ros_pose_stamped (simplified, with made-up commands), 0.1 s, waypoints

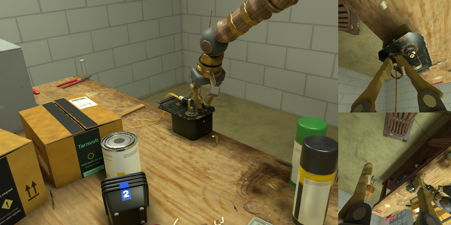R 363 21 379, 0 0 -100, 0 100 0, 100. L 564 300 102, 24 -27 -93, 74 67 -1, 9. Camera 322 1119 468, 36 -83 -42, -93 -37 -6
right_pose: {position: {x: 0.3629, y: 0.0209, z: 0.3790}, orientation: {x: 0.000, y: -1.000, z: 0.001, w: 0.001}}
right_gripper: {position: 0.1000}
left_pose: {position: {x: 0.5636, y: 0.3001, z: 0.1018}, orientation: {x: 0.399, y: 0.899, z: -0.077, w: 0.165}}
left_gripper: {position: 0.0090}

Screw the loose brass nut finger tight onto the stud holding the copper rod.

right_pose: {position: {x: 0.3628, y: 0.0213, z: 0.3787}, orientation: {x: 0.000, y: -1.000, z: 0.001, w: 0.000}}
left_pose: {position: {x: 0.5618, y: 0.2998, z: 0.1002}, orientation: {x: 0.171, y: 0.968, z: -0.033, w: 0.179}}
left_gripper: {position: 0.0151}
